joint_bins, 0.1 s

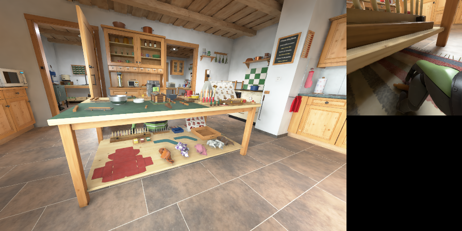R joints -15 40 57 -4 105, 359 -551 6, 54 22 -81, 37 -93 0, 19, tips 17 23 106, 17 71 107, 6 43 74, -10 41 66. Torso joints 60. Base. Camera 2245 -779 988, -85 45 -27, 47 88 2

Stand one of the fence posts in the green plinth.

131 126 124 129 125 47 128 127 128 128 129 128 128 128 128 128 128 128 128 128 128 128
